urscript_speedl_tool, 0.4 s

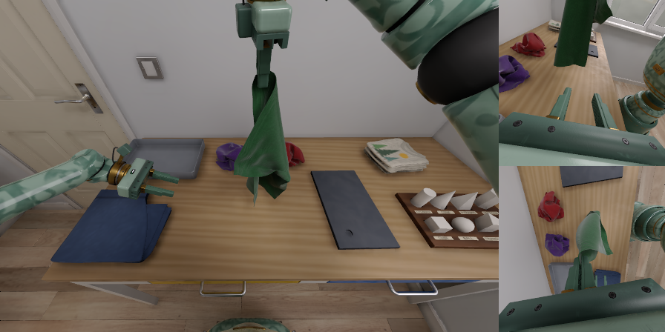R 26 127 367, 1 99 15, 16 14 -98, 2. L -234 417 318, 91 42 -1, -1 -1 -100, 39. Base. Head 0 46. Camera 597, 0 72 70, 100 0 0

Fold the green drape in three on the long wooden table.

speedl(in_tool([0.000, 0.000, 0.000, 0.00, 0.00, 0.00]), a=5) # right
rq_move(255) # right
speedl(in_tool([0.000, 0.000, 0.000, 0.00, 0.00, 0.00]), a=5) # left
rq_move(163) # left
set_base([0.000, 0.000, 0.000])
set_head([0.00, 0.00])
